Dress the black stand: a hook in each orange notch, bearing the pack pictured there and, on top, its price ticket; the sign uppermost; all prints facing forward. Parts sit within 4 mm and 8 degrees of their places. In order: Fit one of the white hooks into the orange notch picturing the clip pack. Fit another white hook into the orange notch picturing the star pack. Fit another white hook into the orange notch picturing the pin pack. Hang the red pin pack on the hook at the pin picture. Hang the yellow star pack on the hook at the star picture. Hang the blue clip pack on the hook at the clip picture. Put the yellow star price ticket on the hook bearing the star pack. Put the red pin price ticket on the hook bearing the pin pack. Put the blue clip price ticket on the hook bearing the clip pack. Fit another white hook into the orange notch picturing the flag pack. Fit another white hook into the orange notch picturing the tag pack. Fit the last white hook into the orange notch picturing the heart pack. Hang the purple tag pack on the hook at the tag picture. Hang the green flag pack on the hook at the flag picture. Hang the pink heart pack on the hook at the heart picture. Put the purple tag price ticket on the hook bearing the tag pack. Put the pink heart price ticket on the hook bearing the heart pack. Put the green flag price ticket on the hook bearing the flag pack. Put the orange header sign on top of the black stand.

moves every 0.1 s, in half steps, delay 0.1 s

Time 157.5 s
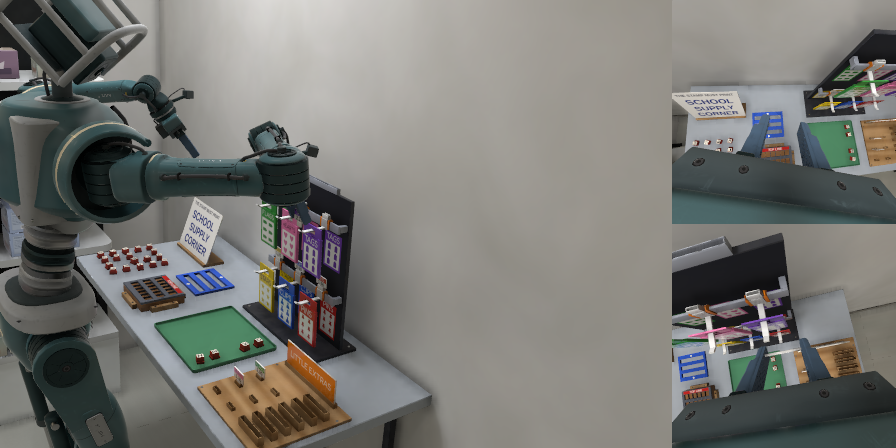C520 R489633605537589527558501419043e485584516 L410624696555582518533499406040e306590690

R554464582
R554494572500500500500
R547520555e499506551
R533530530
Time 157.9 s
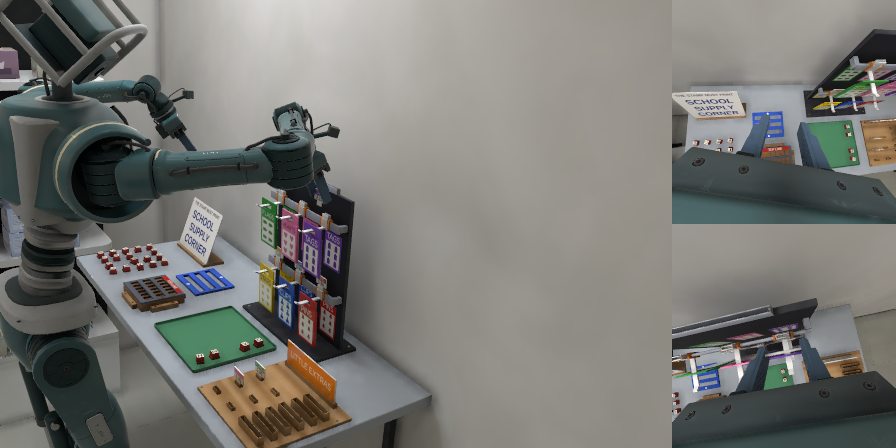C520 R501626623536589526558501419043e485581531 L410624697555582518533499406040e306590690

R518526514
R508516504
hold
hold
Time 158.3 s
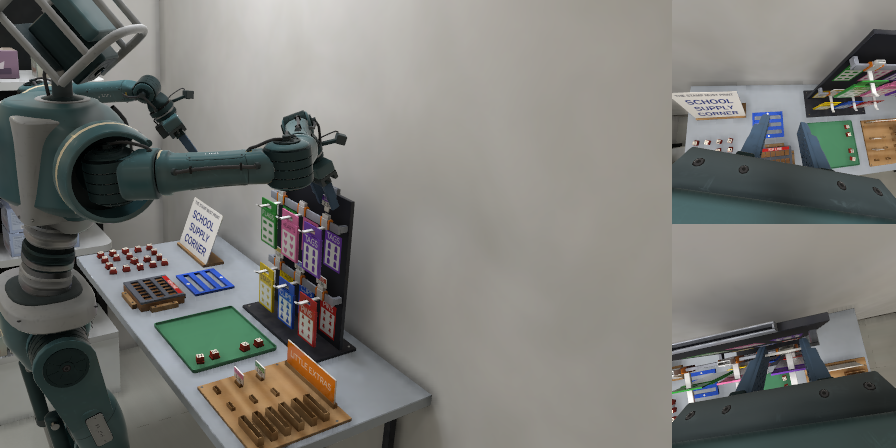C520 R504630626537589527558501419043e485583535 L410624696555582518533499406040e306590690

hold
R500502500
R500506500498500501500
R500508500
R500510500
R500512500
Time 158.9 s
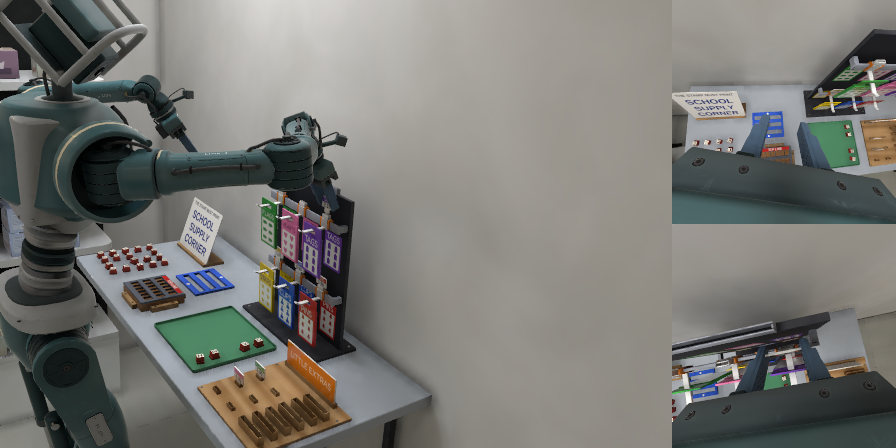C520 R504631626536589526558500419043e485583536 L410624696555582518533499406040e306590690

R500512500
R500510500
R499510498
R499508498
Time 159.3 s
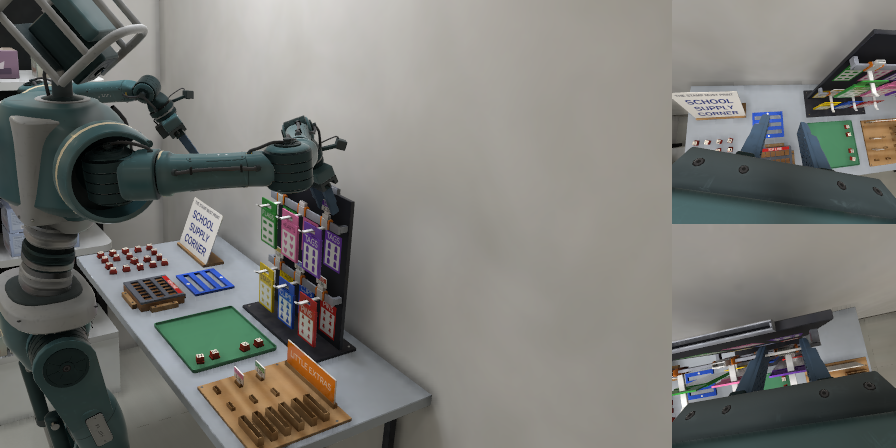C520 R504634626536589526558500419043e485584536 L410624696555582518533499406040e306590690

hold
R500502500
hold
hold
R500500500500500500514
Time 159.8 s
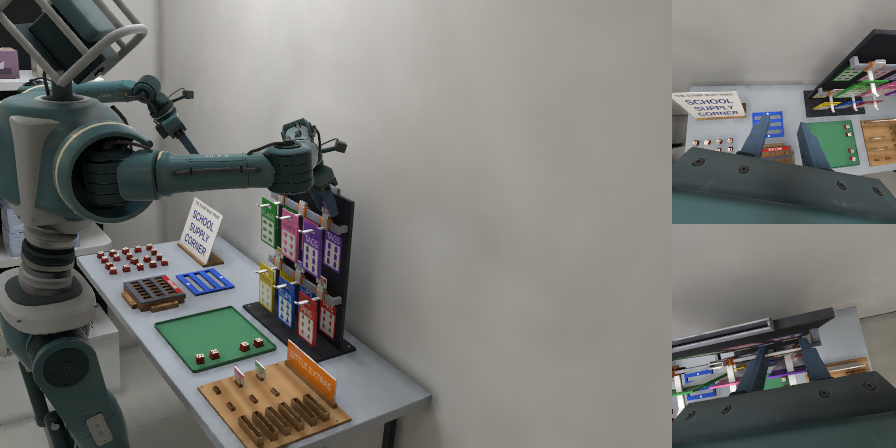C520 R504635626536589526558500419043e485585535 L410624696555582518533499406040e306590690

hold
hold
hold
hold
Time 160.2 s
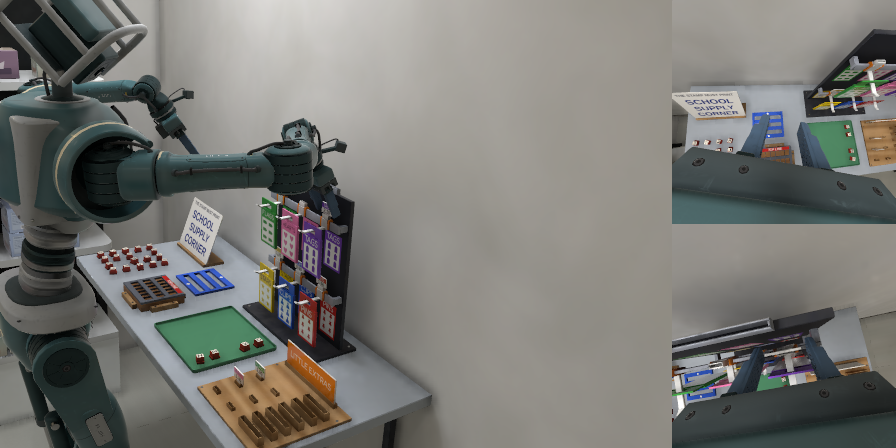C520 R504635626536589526558500419057e485585535 L410624696555582518533499406040e306590690

hold
R492492496
R483484488
R469472476
R453470465
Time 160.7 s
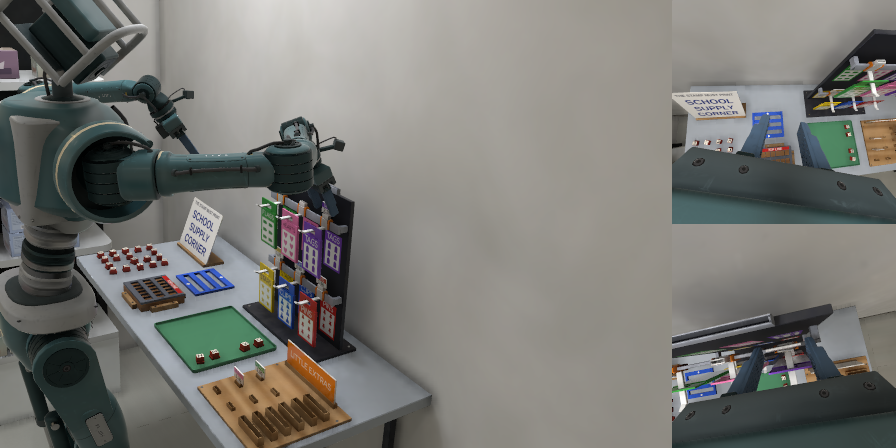C520 R503633625536589526558500419057e486584534 L410624697555582518533498406040e306590690

R440486450
R430514437e500498447
R433542431
R438564434500500500500
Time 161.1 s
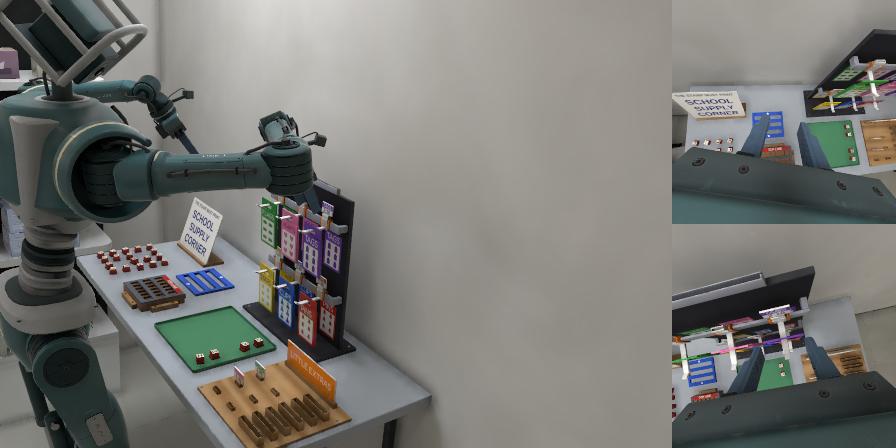C520 R491630615537589527558500419057e486582526 L410624696555582518533498406040e306590690

R449582439
R456590445502502499500
R463594448
R466596448502500499500e493542468
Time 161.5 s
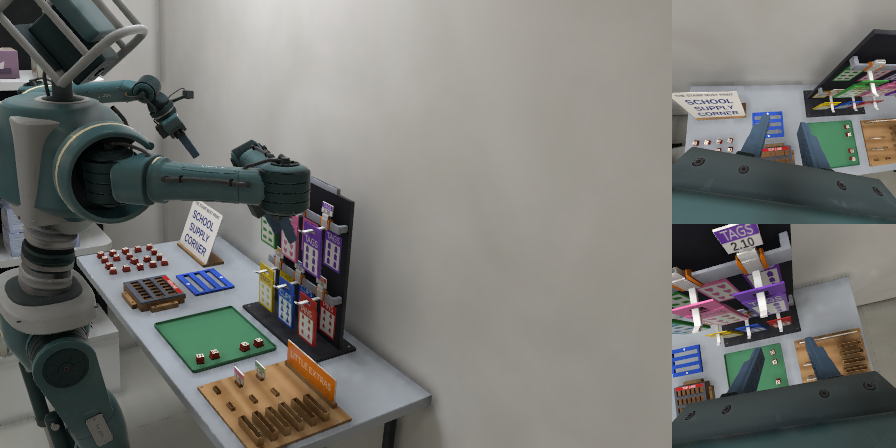C520 R479646602538589527558501418057e485590516 L410624696555582518533498406040e306591690

R467596450
R468596451502500499500
R470598450
R470598450500500497500e488548477
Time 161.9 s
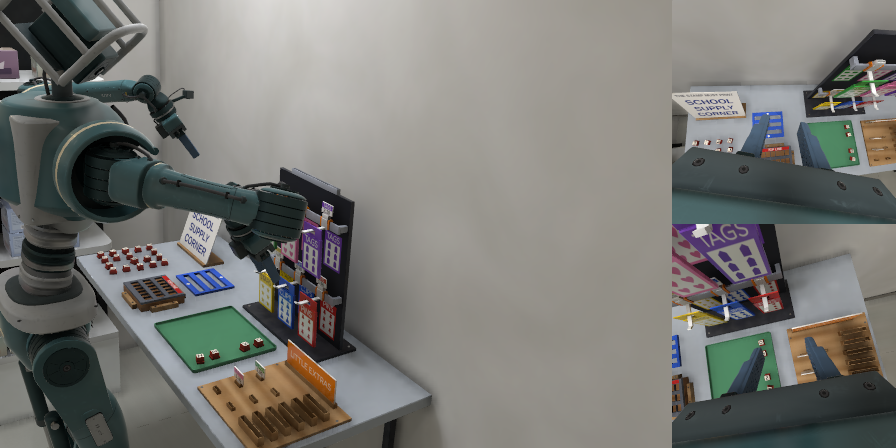C520 R472666591538588528557501418057e483600509 L410624696555582518533498406040e306590690

R471598452
R471596455502500499500
R471598455502500499500
R473600458e481550492
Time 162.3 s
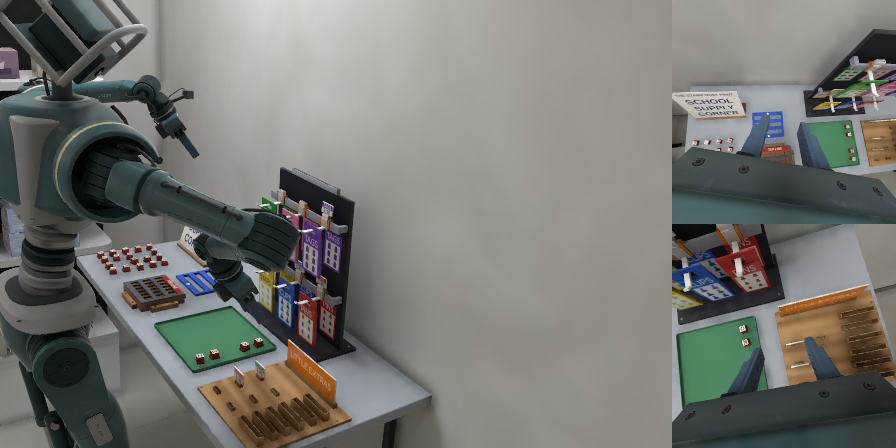C520 R466687581539587529557501418057e480611505 L410624696555582518533498406040e306590690

R476600465e485546504
R484596475e486546511
R492586486e485542514
R496570495e488536517
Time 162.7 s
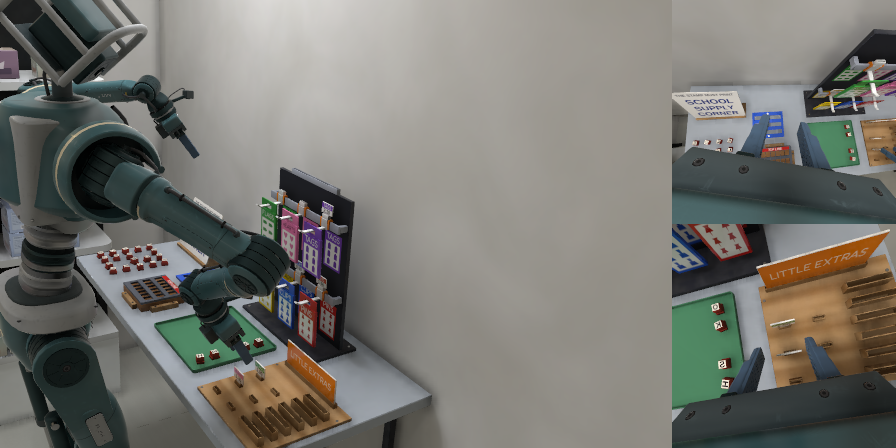C520 R461708574540587529557502418057e476621505 L410624696555582518533499406040e306590690

R499550498e491526514
R500532500e494516509
R503514500e498506504
R500504500
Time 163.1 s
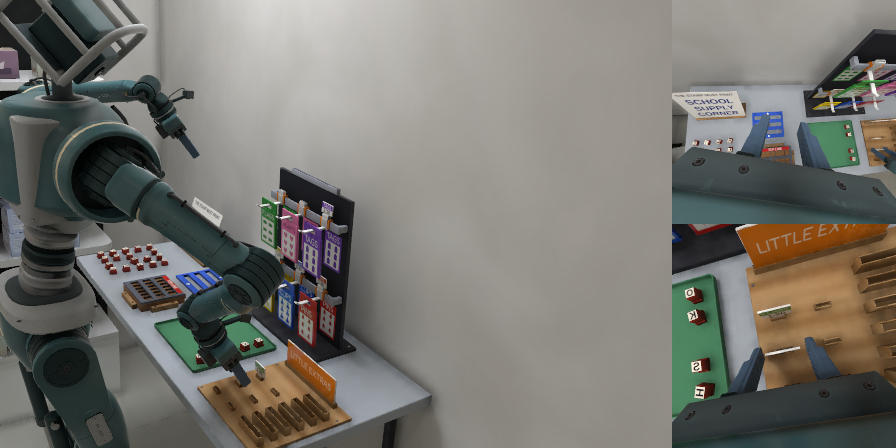C520 R460720573540587530557502418057e474627507 L410624696555582518533499406040e306590690

hold
R500500500
R500500500500500500481
R500500500
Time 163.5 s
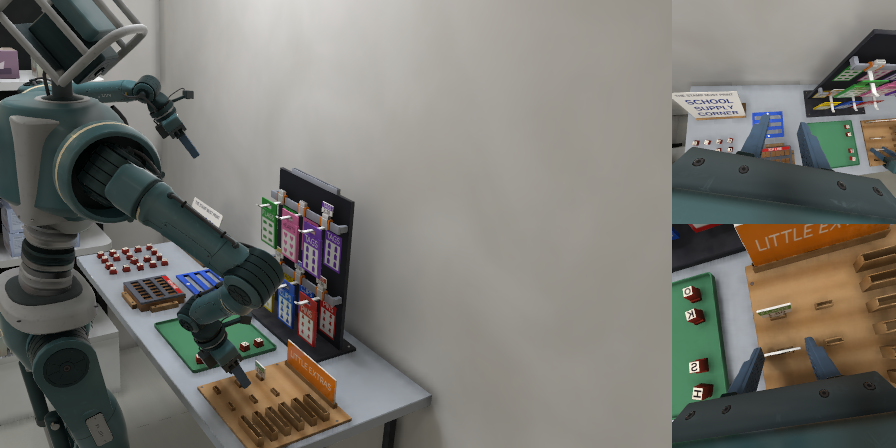C520 R460720573540587530557502418057e474627508 L410624696555582518533499406040e306590690

hold
hold
hold
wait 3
R500490500
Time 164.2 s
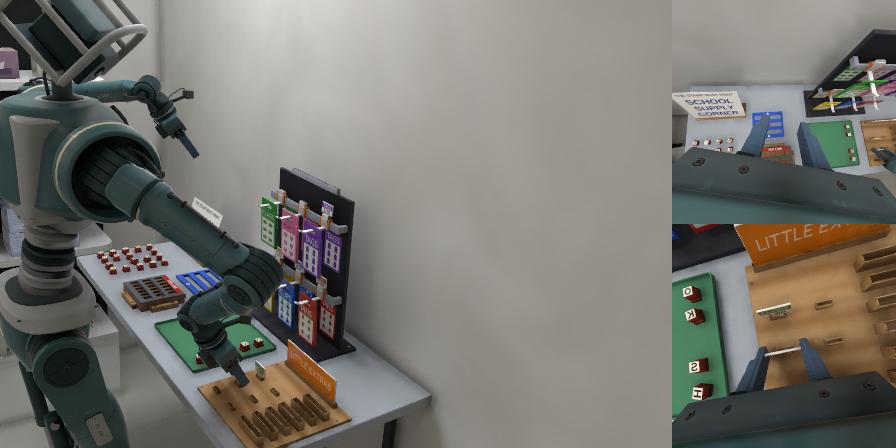C520 R460720573540587530557502418043e474627508 L410624696555582518533499406040e306590690

R500476500
R502458503
R502442509
R506422521e516462498
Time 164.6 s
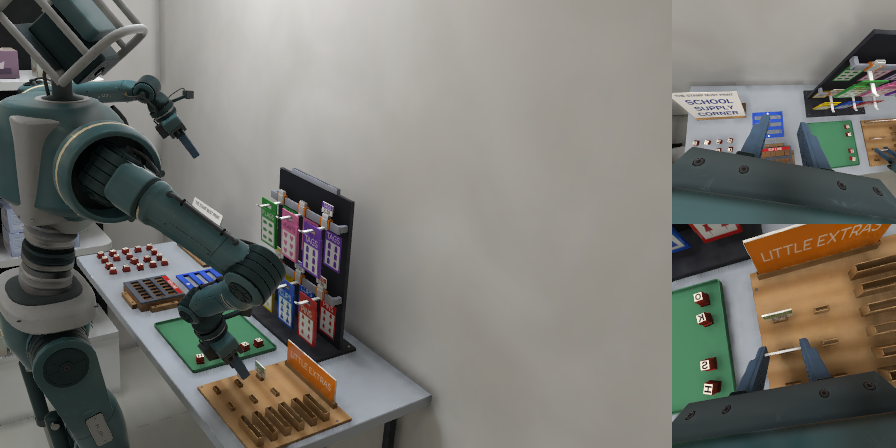C520 R460714574540587530557502418043e475625506 L410624696555582518533499406040e306590690

R508408534e520458507
R512404546e522458519
R514406552498500501500e522460526
R516408558e522458536
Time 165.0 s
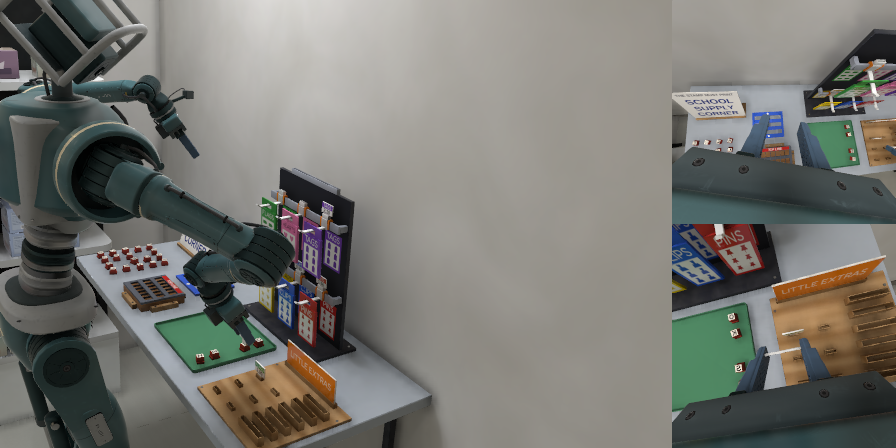C520 R462695581540587530557502418043e479617507 L410624696555582518533499406040e306590690

R516410561e520460540
R514410562498500501500e519458546
R514410562e518458544
R516408561500500503500e514452545
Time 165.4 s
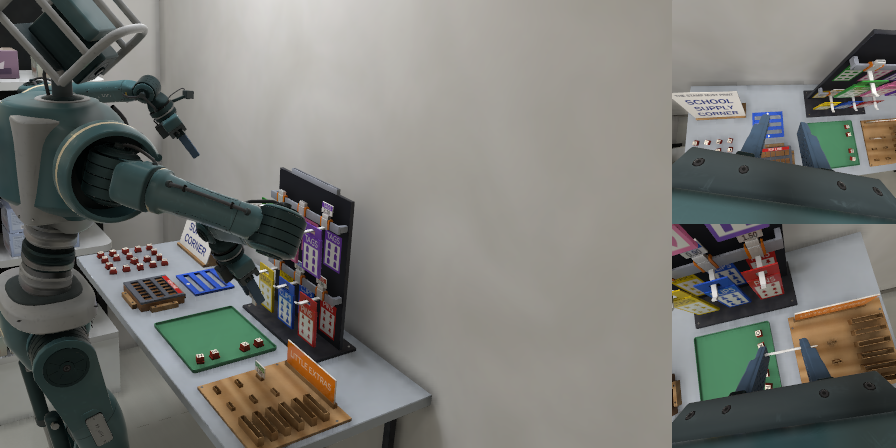C520 R466675593539588528558501418043e483608515 L410624696555582518533499406040e306590690

R516410561
R514410562
R514410562498500501500
R517410562
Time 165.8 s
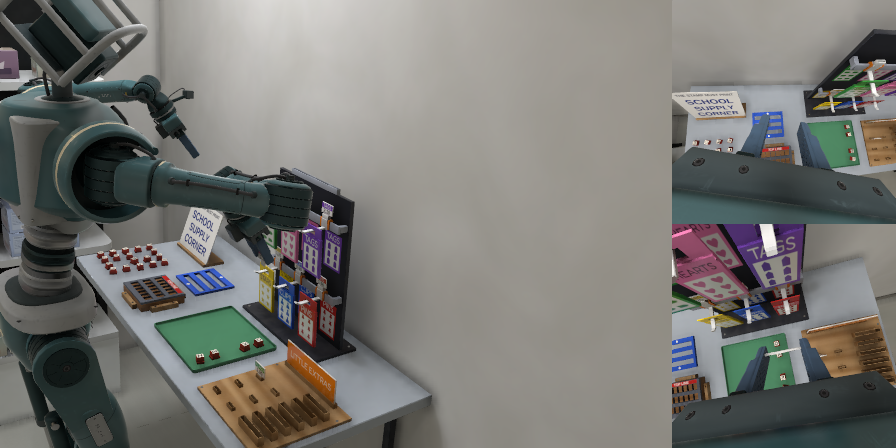C520 R469656606538588528558502418043e486598524 L410624696555582518533499406040e306590690

R518412564498502501500e499452551 Le498500501
R519414566e497454550
R522416569501500502500e491456554
R527424572e490462550
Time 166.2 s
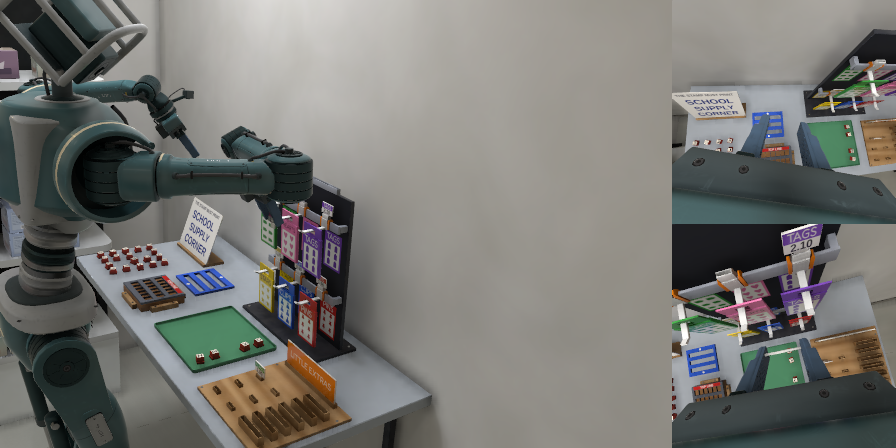C520 R473638620537589527557501418043e486589535 L410624696555582518533499406040e306590690

R533432577500500500500
R543450583500500500500
R547470585
R547500572500500500500
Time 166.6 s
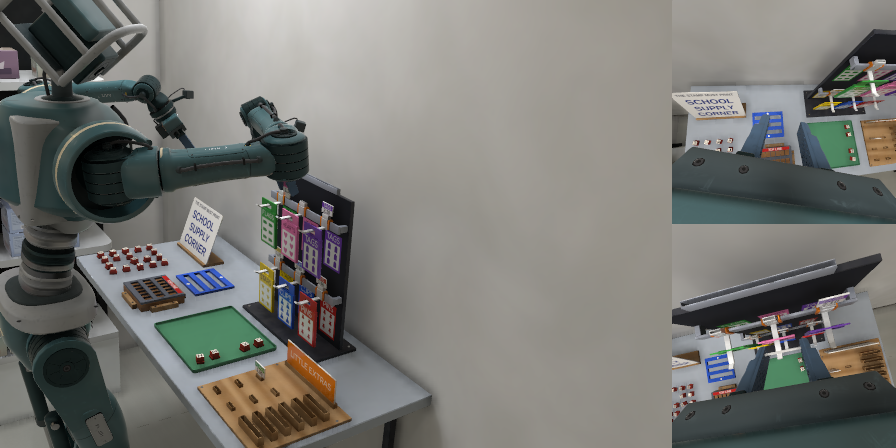C520 R481625637536590526557501418043e483582548 L410624696555582518533499406040e306590690

R541524554
R529532531
R518526514
R508516504
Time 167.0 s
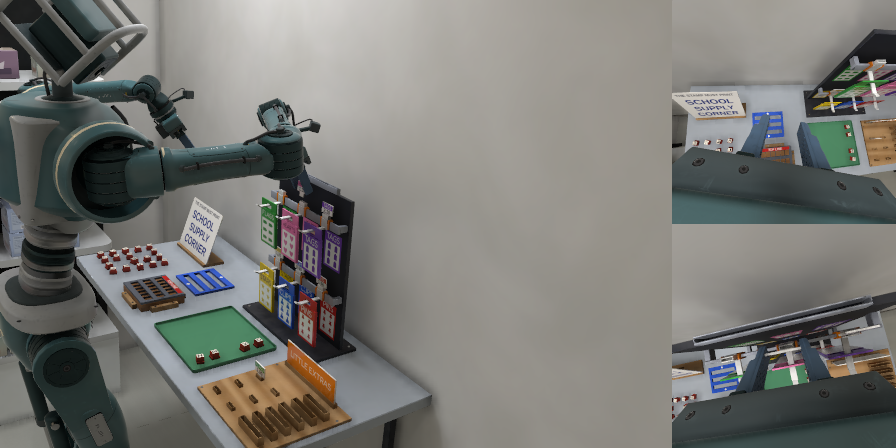C520 R488629647536590526557501418043e480584557 L410624697555582518533499406040e306590690

hold
hold
hold
R502502499
R502506499
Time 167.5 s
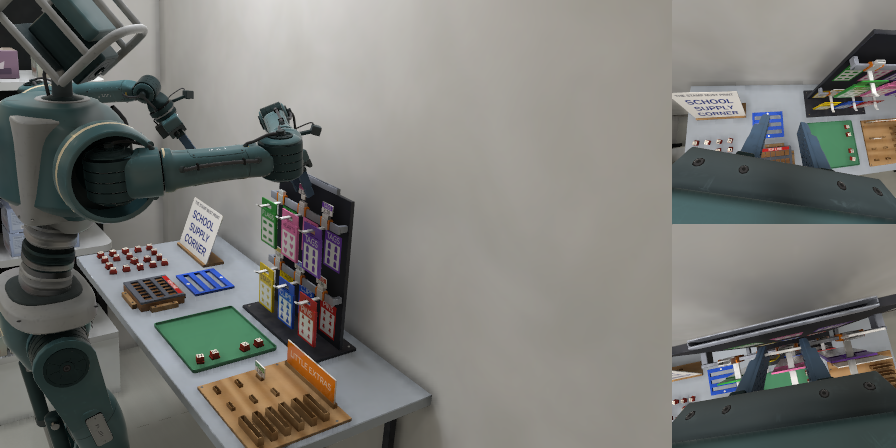C520 R488630647536590526557501418043e480585558 L410624696555582518533499406040e306590690

R500508500498500501500
R498510501
R498510501
R500512500
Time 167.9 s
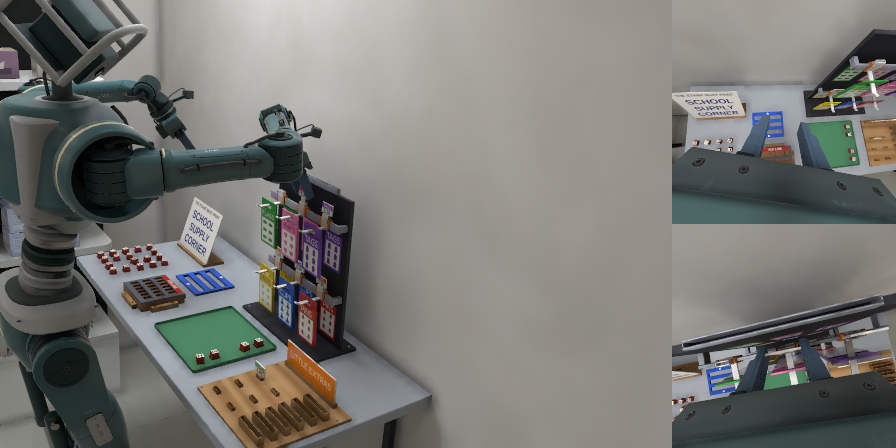C520 R488632647535590526557501418043e480586558 L410624696555582518533499406040e306590690

R500510500
R499512498
R499508498
hold
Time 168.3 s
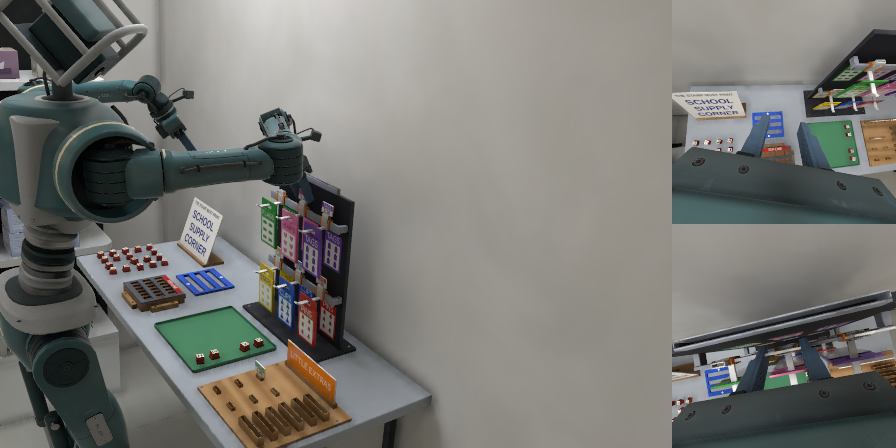C520 R489634647536590526557501418043e480587558 L410624696555582518533499406040e306590690

hold
hold
R497500500500500500514
hold
R500500500
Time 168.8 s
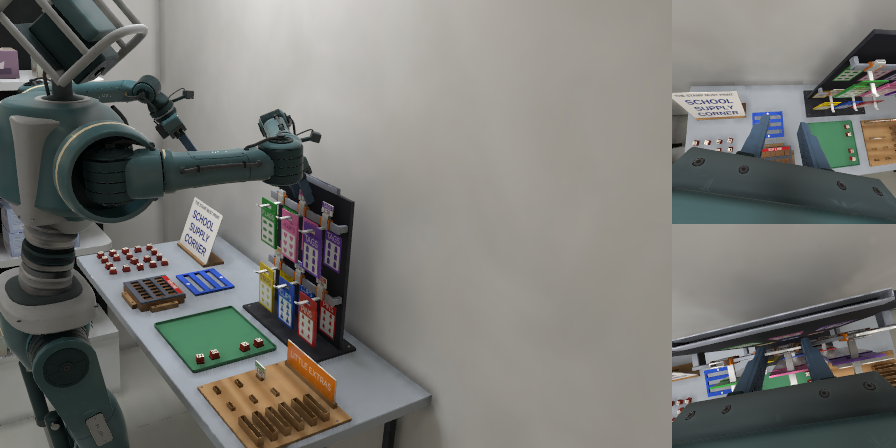C520 R488635647536590526557501418051e480587558 L410624696555582518533499406040e306590690

hold
hold
hold
R492492496
R483482488
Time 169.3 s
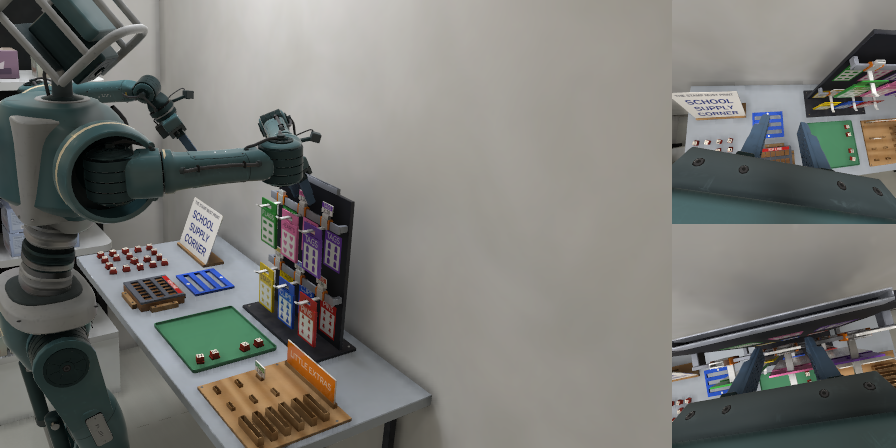C520 R488635647536590526557501418057e480587558 L410624696555582518533499406040e306590690

R471470475
R459468459
R449486436
R449510419e518498441
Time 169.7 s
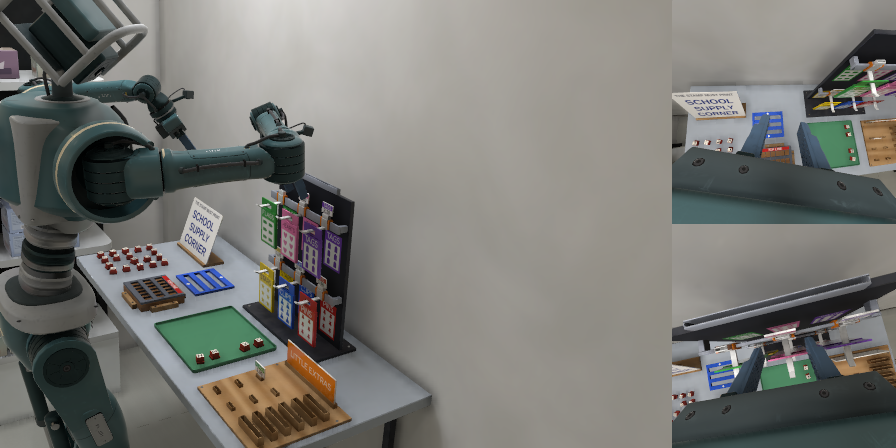C520 R482629642536590526557501418057e481585554 L410624696555582518533498406040e306590690

R455540411
R466562413500500500500
R479580418500500500500
R486588425502500499500
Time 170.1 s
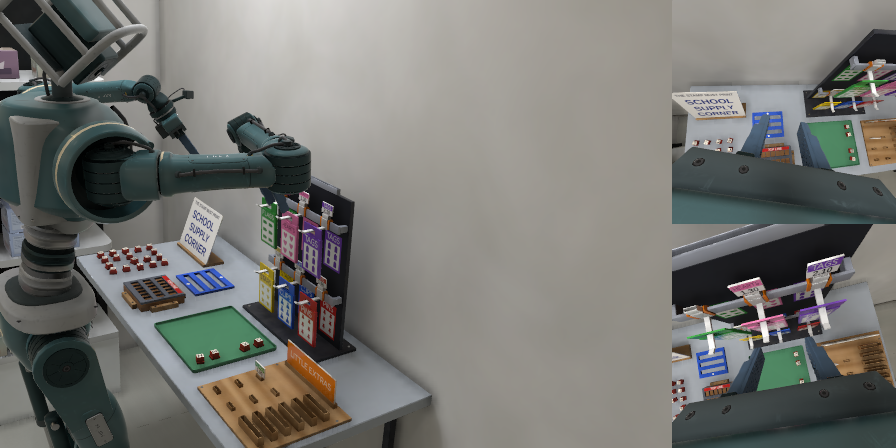C520 R473636624536589527557501418057e485588541 L410624696555582518533498406040e306590690

R493594430
R496596435500498497500e499542446
R500596437e497540442
R501598439e492544446
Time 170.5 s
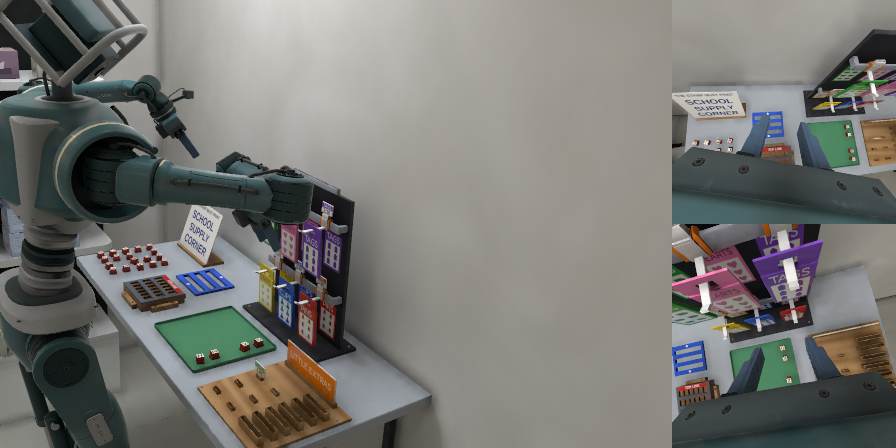C520 R471655609538588528558501418057e486598528 L410624696555582518533498406040e306590690

R504598439502500499500e487546447
R504598442e486542448
R504598442500500497500e484542452
R504600442500500497500e482540456
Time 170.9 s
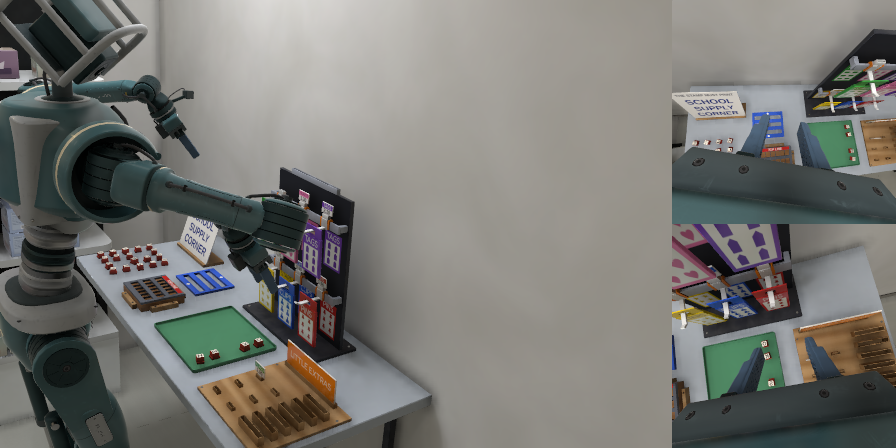C520 R472673598538588529558502419057e484607516 L410624696555582518533498406040e306590690

R502602443502500499500e481538462
R501602449502500499500
R499602458
R499598468
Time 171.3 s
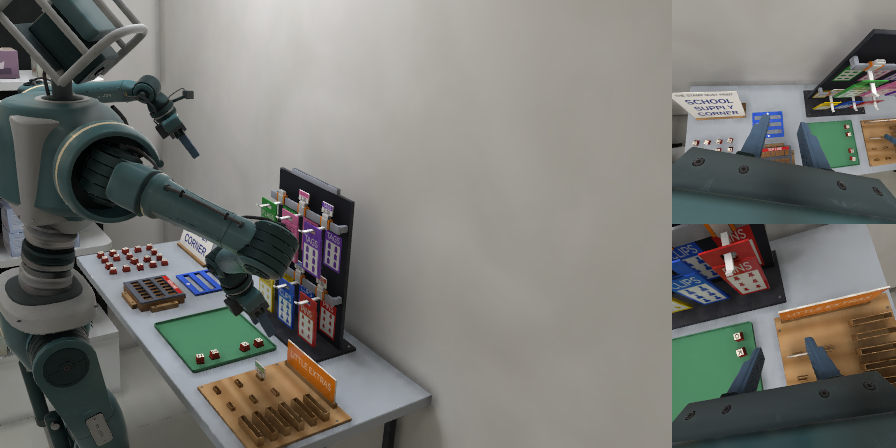C520 R472697585539587530558502419057e480615508 L410624696555582518533499406040e306590690

R500586483e487538510
R500572493e490532517
R500552500e492526516
R500534500e493518510
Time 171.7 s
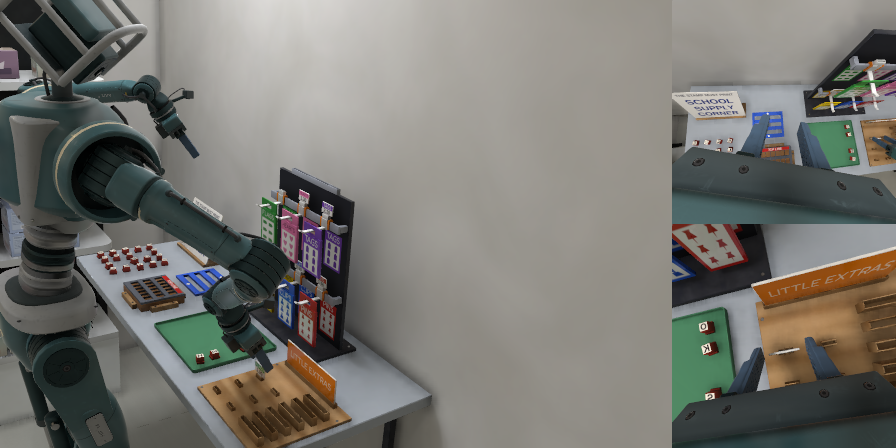C520 R472716581540587530558502418057e476624509 L410624696555582518533499406040e306590690

R500516500e496510505
Re500502503
hold
R501498502
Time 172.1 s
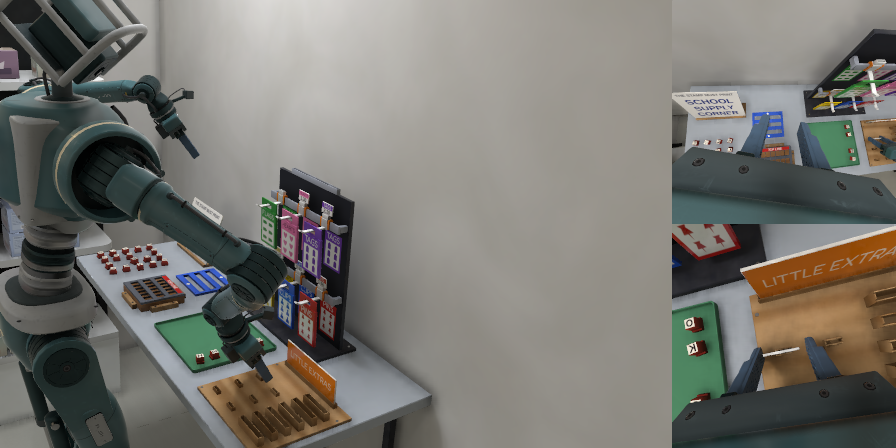C520 R471721581540587530558502418057e476626510 L410624696555582518533499406040e306590690

hold
R501498502502500499500
R500498503503500498481
hold
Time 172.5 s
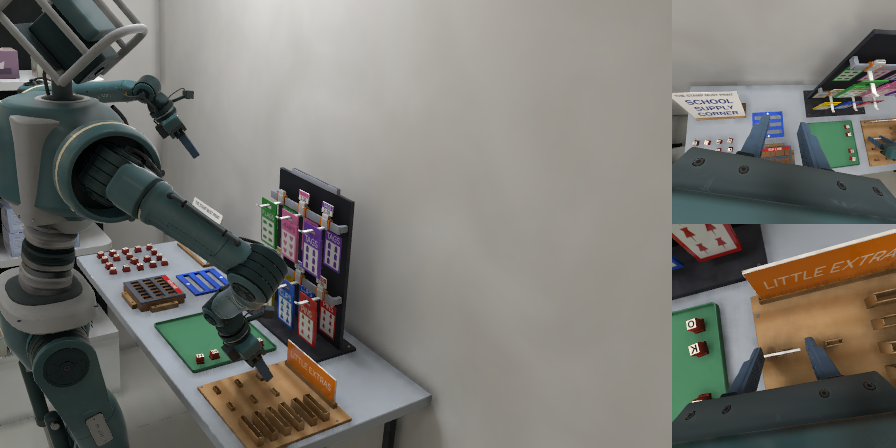C520 R472720581540586530558502418057e476626510 L410624696555582518533499406040e306590690

hold
hold
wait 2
R500490500
R500478500
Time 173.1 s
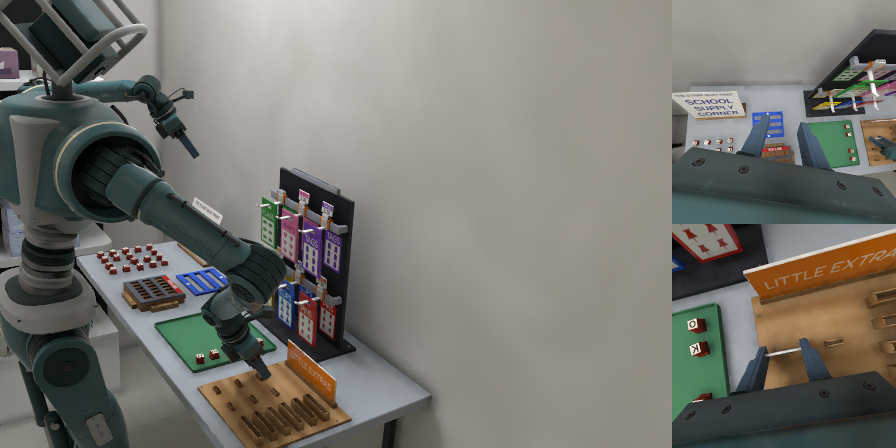C520 R471720582540586531558502418043e475627510 L410624696555582518533499406040e306590690

R500460503
R500444507
R498426521e516466501
R495414534498500501500e519464516
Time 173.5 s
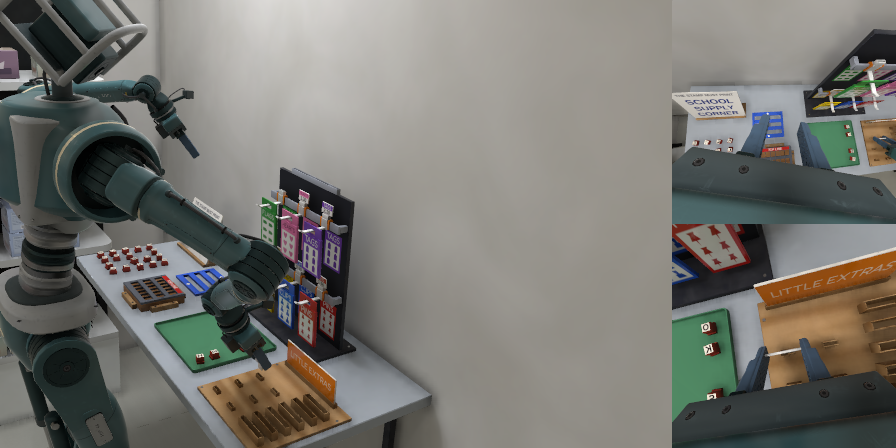C520 R472712582540586531558502418043e477623508 L410624696555582518533499406040e306590690

R493410548e520466527
R492410556e519470538
R491412562e518472547
R488414564498500501500e517472555
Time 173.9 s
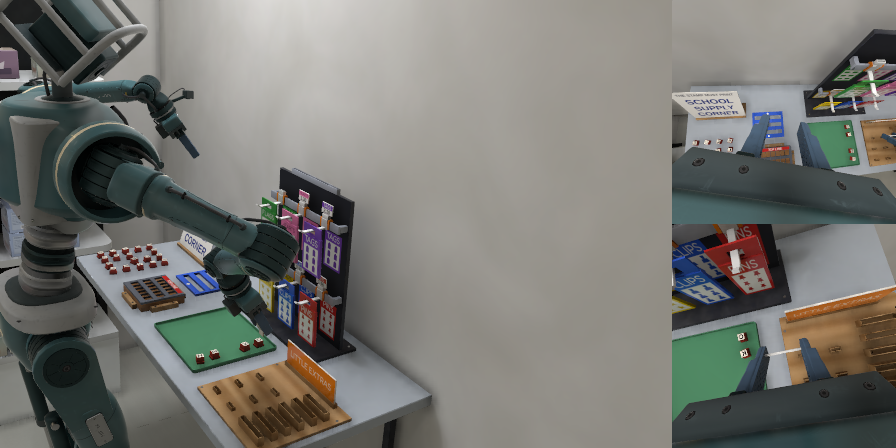C520 R471694591540586531558502419043e481616513 L410624696555582518533499406040e306591690

R489416566e515470559
R489416566e513466563
R488414564498500501500
R487414565
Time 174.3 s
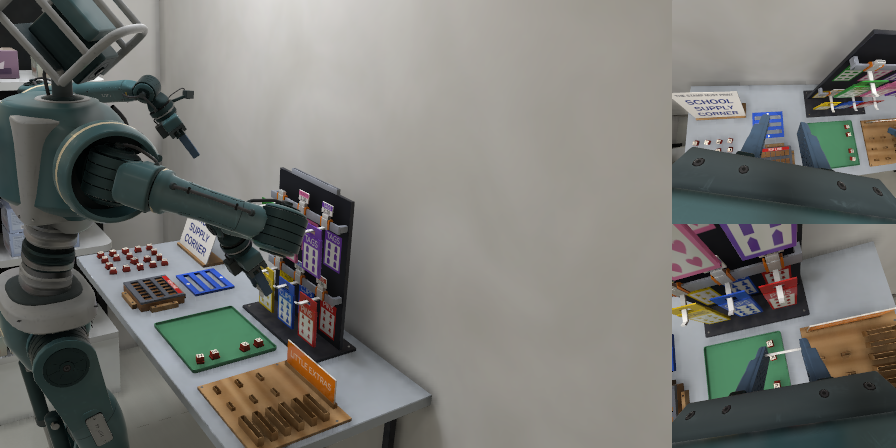C520 R468675605540587530558501419043e484609525 L410624696555582518533499406040e306590690

R488416564
R489416566
R489416566500500503500e495456564
R491416567
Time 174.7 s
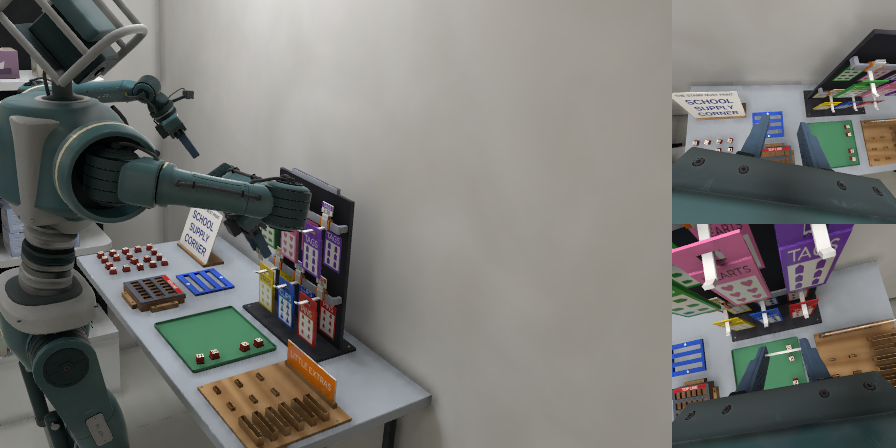C520 R466657618539587529558501418043e485602538 L410624696555582518533499406040e306590690

R492418569
R493420570
R497422575500500500500
R502426579
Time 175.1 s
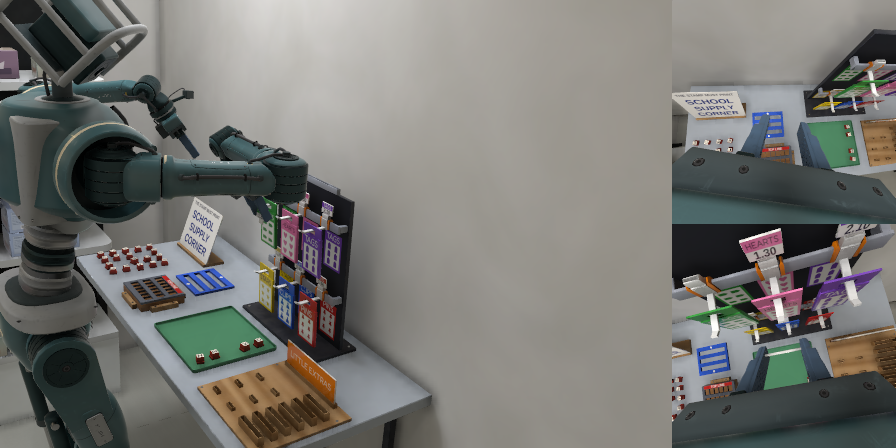C520 R464640633538588528558501418043e482593552 L410624696555582518533499406040e306591690

R507434585e470462563
R512444589501500502500e464466565
R521464594e458474567
R528486594
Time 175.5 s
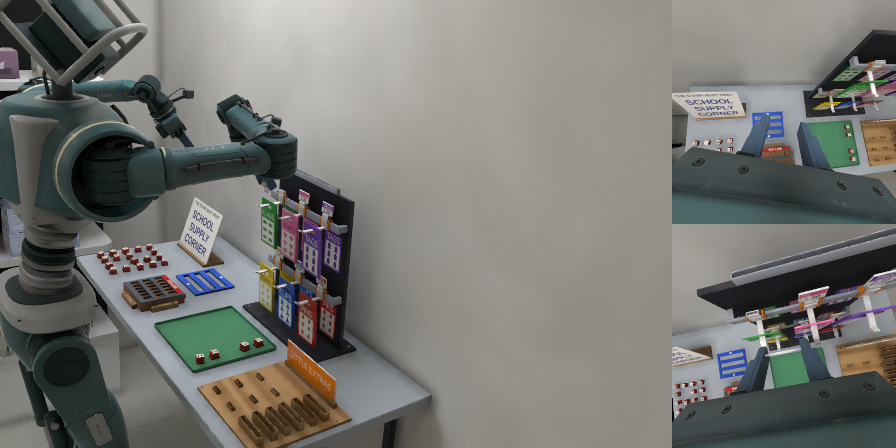C520 R465626650537589528558501418043e476585566 L410624696555582518533499406040e306590690

R533508577
R531528554
R526534531
R516528515
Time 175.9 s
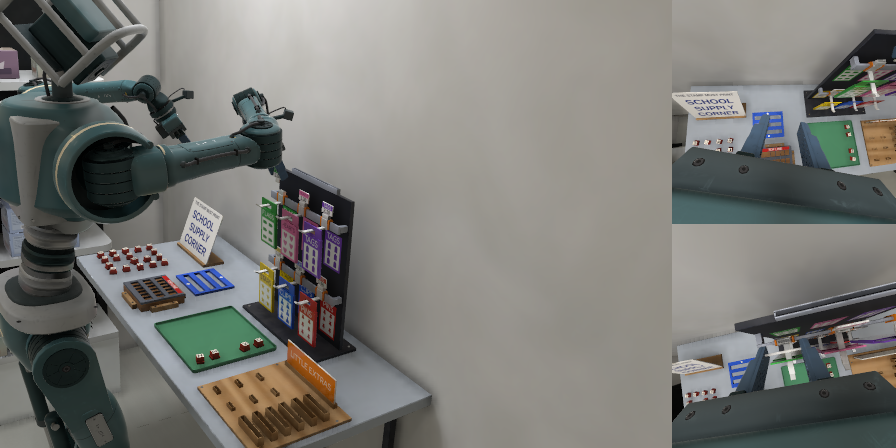C520 R471627666536589527558502418043e468585578 L410624697555582518533499406040e306591690

hold
hold
R500500500
hold
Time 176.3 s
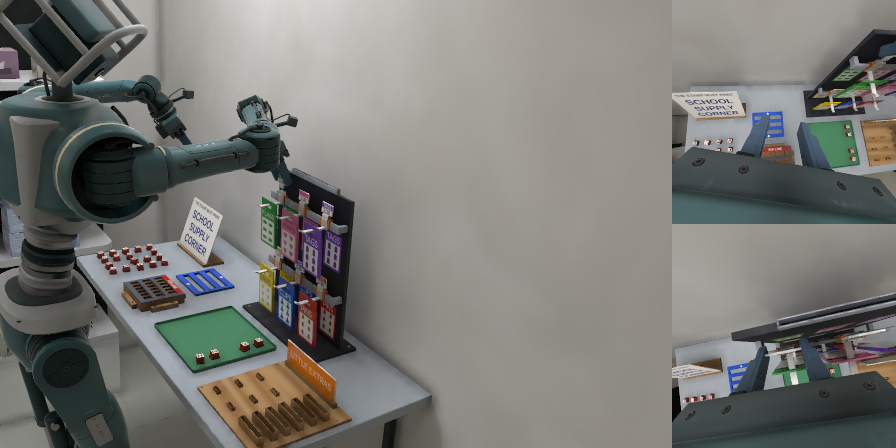C520 R473630668537589528558502418043e467587579 L410624696555582518533499406040e306591690

R500502500
R502504499
R502506499498500501500
R500508500
R498510501
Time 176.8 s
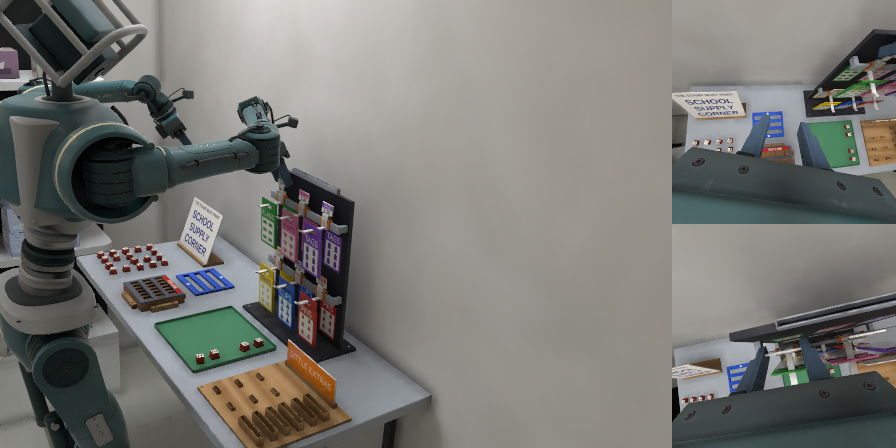C520 R473631668536589527558501418043e467588579 L410624696555582518533499406040e306591690

R500512500
R500512500
R500512500
R499510498
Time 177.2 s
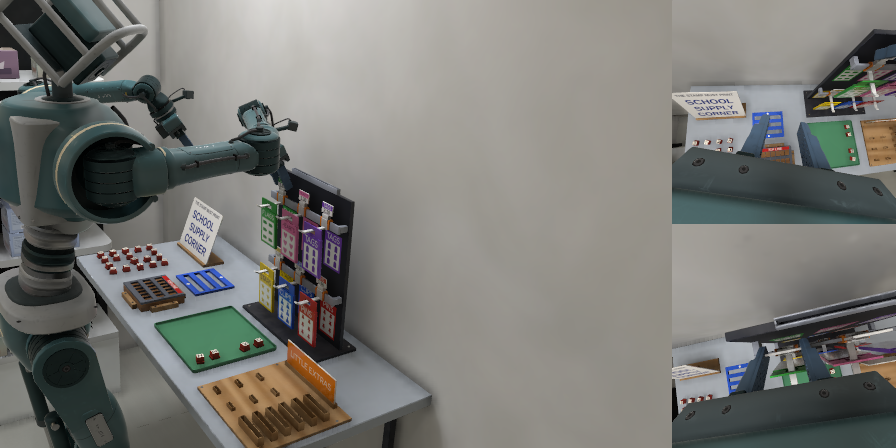C520 R473633668537589527558501418043e467589579 L410624696555582518533499406040e306591690

R499506498
hold
hold
R497500500500500500514
hold
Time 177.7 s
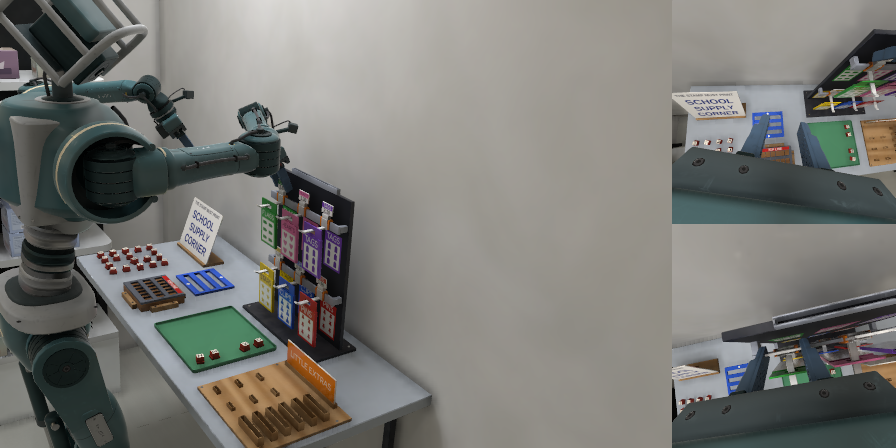C520 R473634668537589528558501418043e467589579 L410624696555582518533499406040e306591690

hold
hold
hold
hold
R494492495
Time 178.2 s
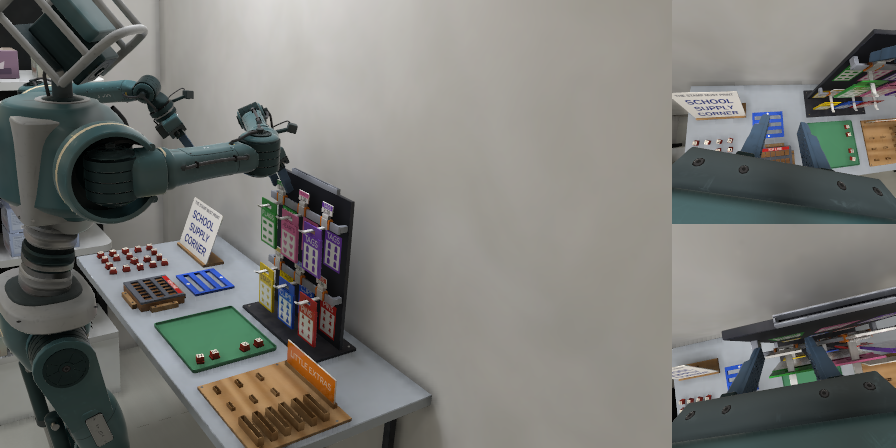C520 R473634668537589528558501418057e467590579 L410624696555582518533499406040e306591690

R486484488
R474472475
R465468457498502501500
R467476430500508507500
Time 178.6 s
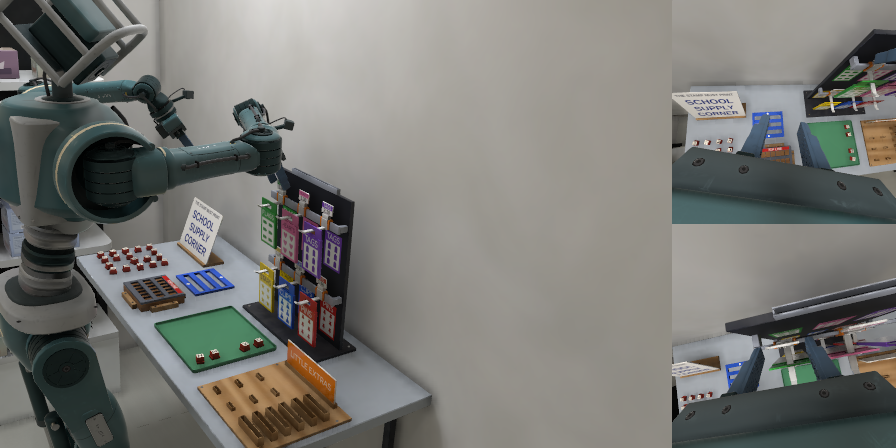C520 R470631666537589528558501419057e468588577 L410624697555582518533498406040e306591690

R476494405502514516465e546500435
R489514396502522523500
R497528397502526526500
R504536406502528529500
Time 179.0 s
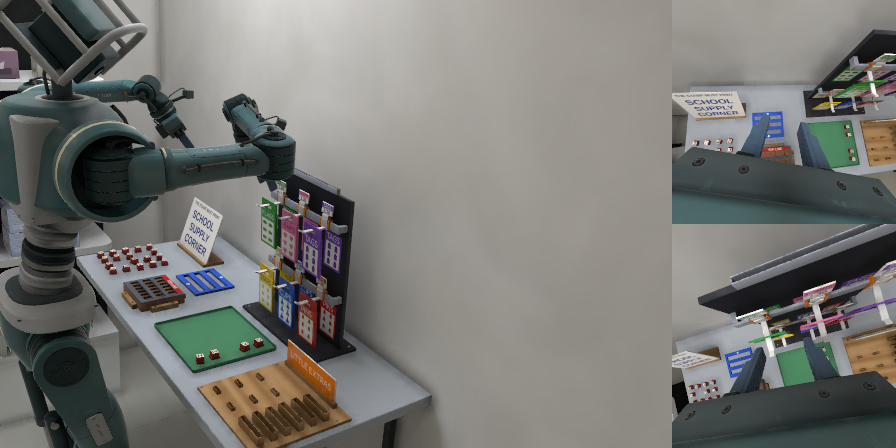C520 R465629648531591526550508414048e477588564 L410623696555582518533498406040e306590690

R509538418503528528500
R513540428503528528500
R513540435505526529500
R515538441505526529500
